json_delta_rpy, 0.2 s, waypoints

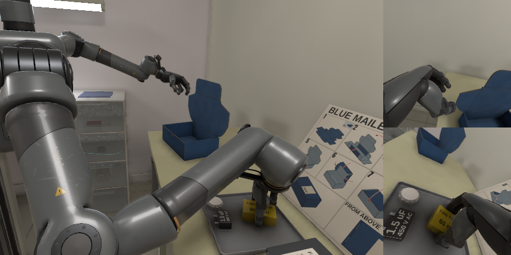R 500 -390 20, 0 0 -100, 73 68 0, 53, tips 17 9 124, 26 79 125, 6 79 125, -13 40 67. L 659 280 201, 6 -74 -67, -100 -8 0, 35, tips 17 -21 123, 26 -72 125, 6 -72 125, -13 -40 67. Base. Camera 74 -711 407, 52 79 -32, 84 -53 4

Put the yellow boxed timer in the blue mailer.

{"right": {"position": {"x": 0.0, "y": -0.3, "z": -0.9}, "rotation": {"roll": -0.3, "pitch": 0.4, "yaw": 0.5}, "grip": 0.38, "thumb": {"thumb_x": 1.0, "thumb_y": 10.8, "thumb_z": -1.0}, "index": {"index_x": 0.0, "index_y": -3.9, "index_z": -1.0}, "middle": {"middle_x": 0.0, "middle_y": -1.3, "middle_z": -0.2}, "ring": {"ring_x": 0.0, "ring_y": 0.0, "ring_z": -3.0}}, "left": {"position": {"x": -0.2, "y": -0.1, "z": 0.6}, "rotation": {"roll": 0.3, "pitch": -0.6, "yaw": -0.4}, "thumb": {"thumb_x": 0.1, "thumb_y": -0.1, "thumb_z": 0.0}, "index": {"index_x": -0.3, "index_y": -0.2, "index_z": 0.0}, "middle": {"middle_x": 0.0, "middle_y": -0.2, "middle_z": 0.2}, "ring": {"ring_x": 0.0, "ring_y": 0.0, "ring_z": 0.1}}, "base": {"forward": 0.2, "left": 0.0, "turn_left": 0.0}}
